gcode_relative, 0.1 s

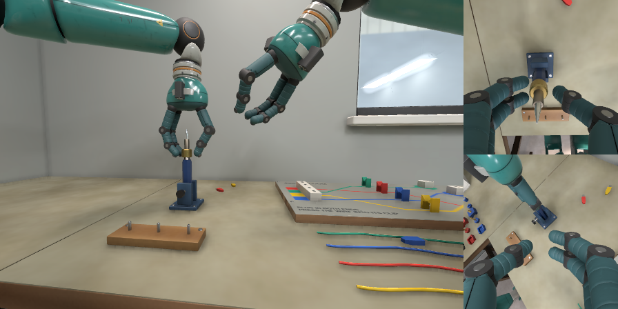R 515 19 185, 19 65 -74, 75 -58 -32, 19, tips 0 -19 146, 12 18 147, -12 17 146. L 556 152 110, 0 1 -100, -8 -100 -1, 29, tips 0 24 145, 12 -22 147, -12 -22 147. Base. Camera 188 11 123, 99 12 -6, 12 -99 0

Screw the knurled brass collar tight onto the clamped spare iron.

T1 G91 G1 X0.0 Y0.0 Z0.0 A0.0 B0.0 C0.0 S19.4
T2 G91 G1 X0.6 Y0.0 Z-0.3 A0.0 B0.0 C11.6 S28.6
